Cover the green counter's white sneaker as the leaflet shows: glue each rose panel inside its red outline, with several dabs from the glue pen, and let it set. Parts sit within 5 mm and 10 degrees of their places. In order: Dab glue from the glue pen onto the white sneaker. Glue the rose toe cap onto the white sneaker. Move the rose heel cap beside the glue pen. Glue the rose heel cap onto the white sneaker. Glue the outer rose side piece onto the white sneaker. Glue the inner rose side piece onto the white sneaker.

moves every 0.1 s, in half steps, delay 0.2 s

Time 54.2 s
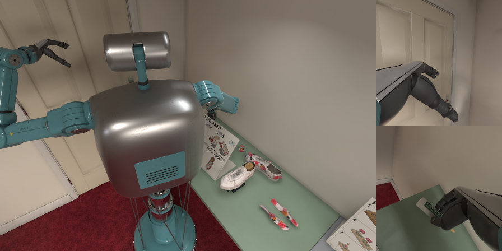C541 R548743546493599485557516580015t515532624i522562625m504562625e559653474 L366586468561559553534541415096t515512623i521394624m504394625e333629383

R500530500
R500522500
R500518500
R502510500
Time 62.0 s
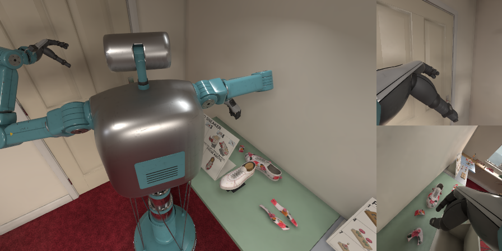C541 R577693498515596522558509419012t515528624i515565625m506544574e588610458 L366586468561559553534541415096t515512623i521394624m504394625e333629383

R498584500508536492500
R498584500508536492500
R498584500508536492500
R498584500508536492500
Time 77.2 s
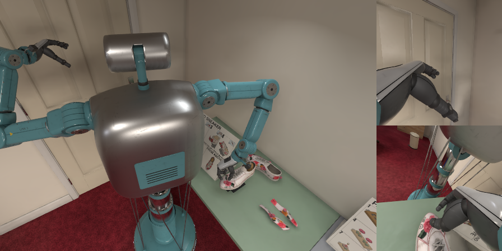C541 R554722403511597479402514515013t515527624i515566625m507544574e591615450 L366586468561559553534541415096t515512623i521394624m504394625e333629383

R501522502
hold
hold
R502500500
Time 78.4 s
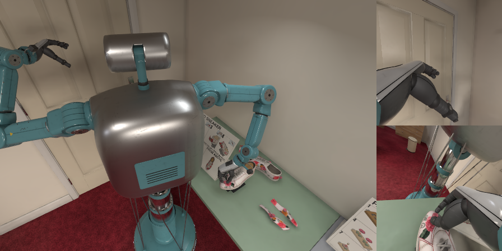C541 R554728403504598481401507515005t516532624i516560626m507544574e590622450 L366586468561559553534541415096t515512623i521394624m504394625e333629383

Rt500503499m500500497
Rt500505499i501494499
Rt500505499m500500497
Rm500500497
hold
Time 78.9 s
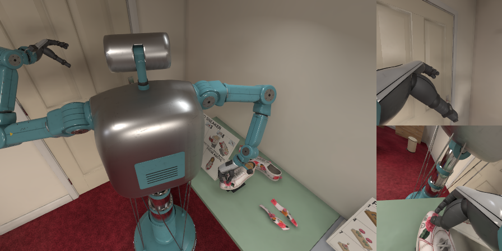C541 R554728403504598481401507515004t516533624i516558626m507544571e590622450 L366586468561559553534541415096t515512623i521394624m504394625e333629383

hold
R500498498
R500496500500502498500
R499496506496504493500
R497500512493506488500
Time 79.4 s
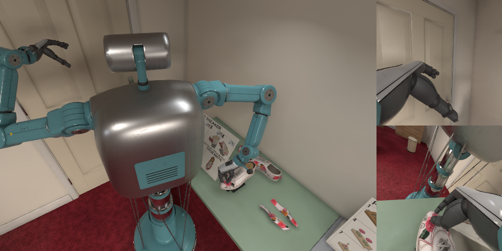C541 R554728403504598481401507515003t516533624i516558626m507544569e590621450 L366586468561559553534541415096t515512623i521394624m504394625e333629383

R498504510494504490500
R501506504
R502508500
R502508500
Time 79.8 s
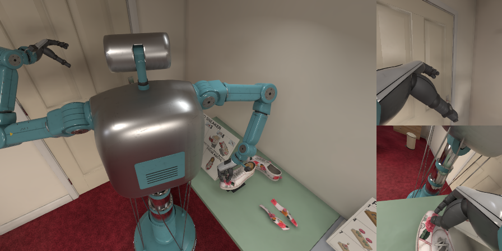C541 R554728405510597477403514518003t515533624i516558626m507544569e590619450 L366586468561559553534541415096t515512623i521394624m504394625e333629383

R504508501
hold
hold
hold
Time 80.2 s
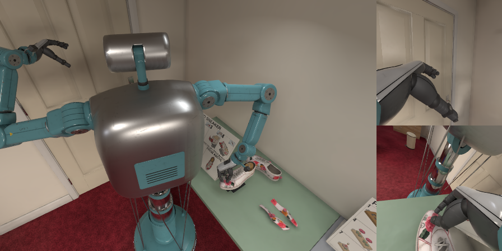C541 R554728405510597477403514518003t516532624i516558626m507544569e590620450 L366586468561559553534541415096t515512623i521394624m504394625e333629382

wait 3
R504504501
Rt500503499i500496499
R502504500t500501500i500499500
Rt500499500i500501500
Rt500499500i500501500
Rt500498500i500502500
Rt500497500i500503500
Rt500494500i499508500m500500501
Ri499508499m500500502
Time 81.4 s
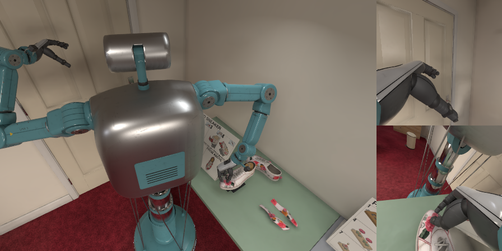C541 R554728405510597477403514518006t516531624i516559626m507544569e590620450 L366586468561559553534541415096t515512623i521394624m504394625e333629383

Rt500498500
Rt500501500i500501500m500500502
Ri500499500m499500502
R500496498m499500502
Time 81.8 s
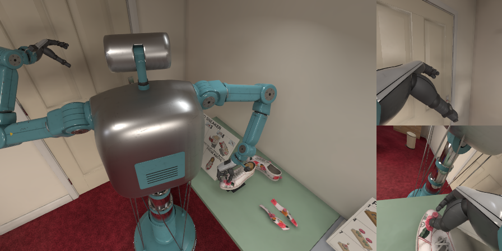C541 R554729405510597477403514518015t516526624i515567625m507544570e590620450 L366586468561559553534541415096t515512623i521394624m504394625e333629383

R499490498t499501500m500500502
R499482498m500500502
R496478499m500500502
R496474499
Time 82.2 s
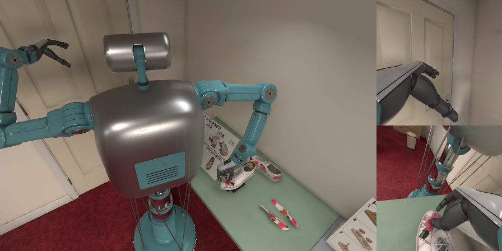C541 R554727405510597477403514518013t515528624i516566625m506544573e590619450 L366586468561559553534541415096t515512623i521394624m504394625e333629383

R496470501
R498480501
hold
hold
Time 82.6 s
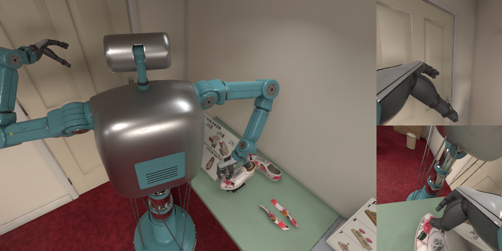C541 R553721405510597477403514518012t515528624i516566625m506544574e591614450 L366586468561559553534541415096t515512623i521394624m504394625e333629383

hold
R516492510502506500500
R536484521504512501500
R561474536504520501500
R577466546505528503500
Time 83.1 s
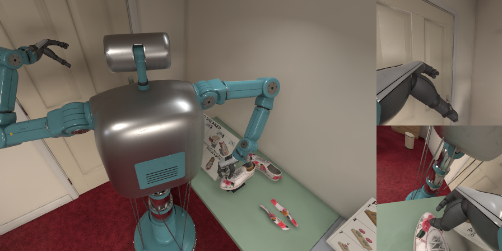C541 R556720406509597478403514521012t515528624i516566625m506544574e591612450 L366586468561559553534541415096t515512623i521394624m504394625e333629383

R587460550507530504500e499448494
R589460550507532504500e498456493
R590462553505532503500
R589464557505532503500
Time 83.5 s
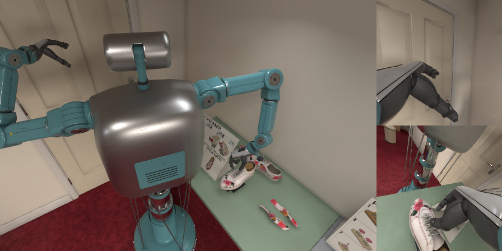C541 R572712416503598481409510540012t515528624i516566625m506544574e591601450 L366586468561559553534541415096t515512623i521394624m504394625e333629382

R587470566507534504500
R579482573510536502500
R568496583508538502500
R556512592508538500500
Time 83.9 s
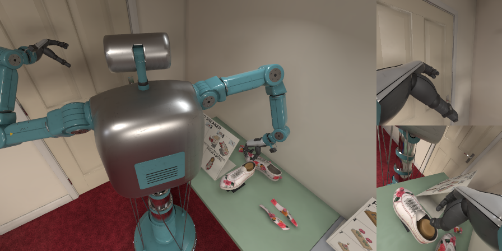C541 R591705429496599485421506561012t515528624i516566625m506544574e590597449 L366586468561559553534541415096t515512623i521394624m504394625e333629383

R540528596508536500500
R525542599507534498500
R511552597505532497500
R502558595505530497500
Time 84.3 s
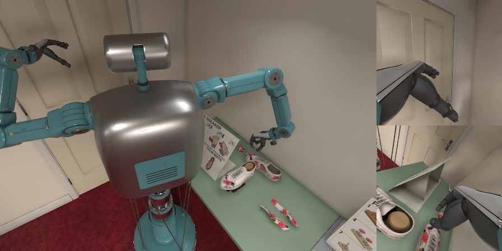C541 R601709449492599492440501580012t515528624i516566625m506544574e591600450 L366586468561559553534541415096t515512623i521394624m504394625e333629383

R493562595505528497500
R492564593505526497500
R492564593505526497500
R490564590505526497500
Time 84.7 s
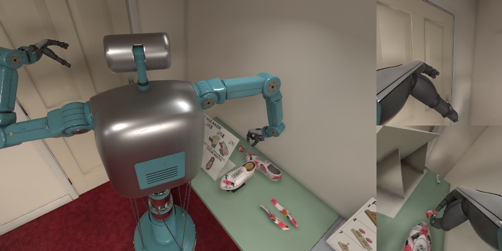C541 R602721470492600497459500591012t515528624i516566625m506544574e591608451 L366586468561559553534541415096t515512623i521394624m504394625e333629383

R492564576505522497500
R494562558503516497500
R496556532501510496500
R495546511500504498500
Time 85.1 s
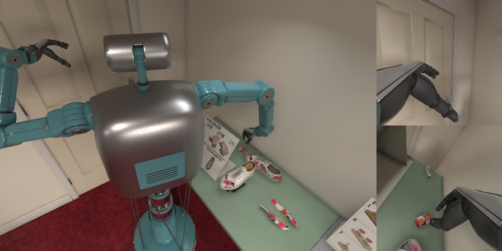C541 R601734487493600501475497597012t515528624i516566625m506544574e589621454 L366586468561559553534541415096t515512623i521394624m504394625e333629383

R498526501
hold
R500502498
hold
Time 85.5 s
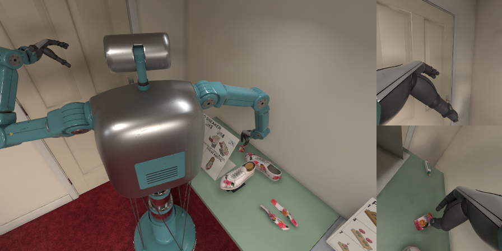C541 R600742490494600502478497597012t515528624i516566625m506544574e586630455 L366586468561559553534541415096t515512623i521394624m504394625e333629383

hold
hold
R498512500
R499524498
R499526498
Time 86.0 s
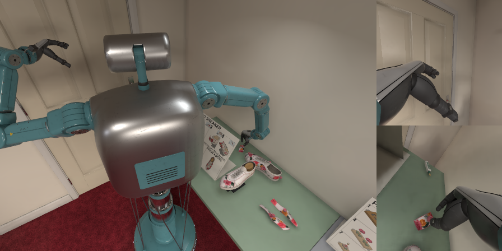C541 R600742490494600502478497597012t515528624i516566625m506544574e586631455 L366586468561559553534541415096t515512623i521394624m504394625e333629383

R500522498
R500518500
R500516500
R498510500
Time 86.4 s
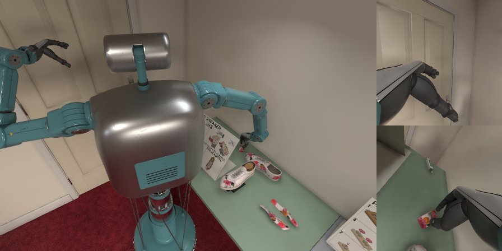C541 R600748490494600501478497597012t515528624i516566625m506544574e584636455 L366586468561559553534541415096t515512623i521394624m504394625e333629383

R500504500
hold
Rt500503500i499497500
Rt500505500i500495500
Rt500505500i500495500
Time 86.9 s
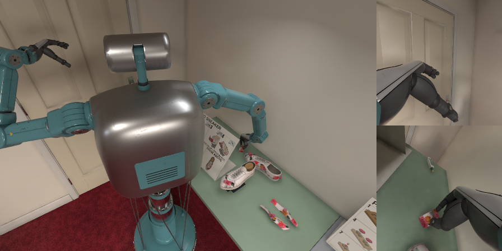C541 R600749490494600502478497597012t515528624i516566625m506544574e583639454 L366586468561559553534541415096t515512623i521394624m504394625e333629383

Rt500505500i501495500
Rt500505500i501495500
Rt500502499i500497499
Rt500503498i500496498m500500497
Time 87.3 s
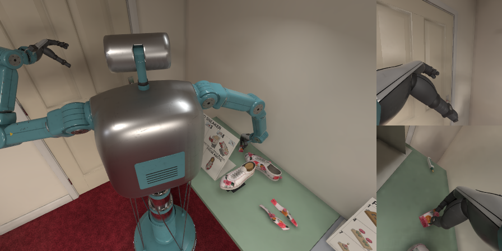C541 R600749490494600502478497597005t515533625i516562626m506544574e583639454 L366586468561559553534541415096t515512623i521394624m504394625e333629383

hold
Rt501507499i501495499m500500497
Rm500500497
hold
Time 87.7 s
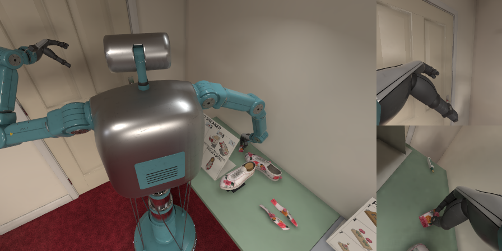C541 R600749490494600502478497597005t515532624i516560625m506544572e583639454 L366586468561559553534541415096t515512623i521394624m504394625e333629383

R500496500
R500480500
R499460506
R483452527499498498500
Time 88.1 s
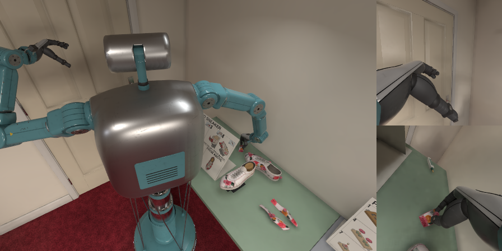C541 R600749490494600501478497597004t515534625i516561626m506544570e583639454 L366586468561559553534541415096t515512623i521394624m504394625e333629383

R463454551497498495500
R448464572493496494500
R440474584493496494500
R436480592493496494500
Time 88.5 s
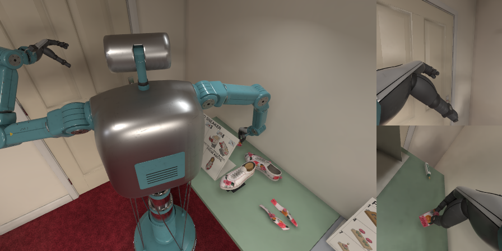C541 R595739497497600500477499597004t515534625i516561626m506544569e587627456 L366586468561559553534541415096t515512623i521394624m504394625e333629383

R436480592493498494500
R439482590495504497500
R446488586497512497500
R463496567500518498500
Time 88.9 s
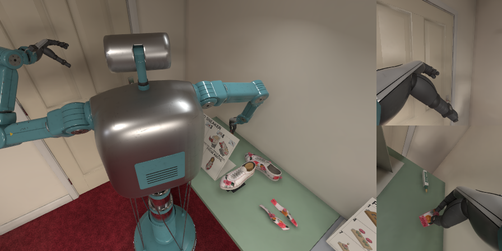C541 R581735516501600494475506597004t515534625i516561626m506544569e586624460 L366586468561559553534541415096t515512623i521394624m504394625e333629383

R481502545502522500500
R493508529504524501500
R501512521508528502500
R512516511507534504500
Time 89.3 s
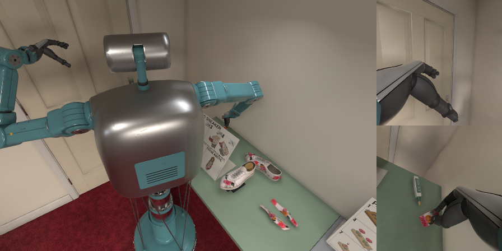C541 R574735529500600494491506599004t515534625i516561626m506544569e582629464 L366586468561559553534541415096t515512623i521394624m504394625e333629383

R517518508509538504500
R515518508509538504500
R515524506509532504500
R511530505508526502500
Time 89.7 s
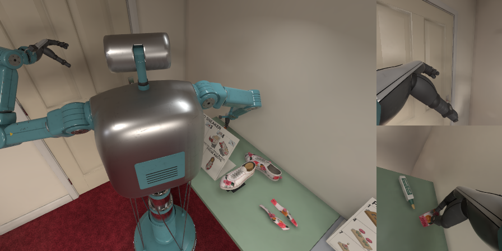C541 R576738531497600500514501599004t515534625i516561626m506544569e582636460 L366586468561559553534541415096t515512623i521394624m504394625e333629383

R504538501504516501500
R500538502
R500530502
R500520502
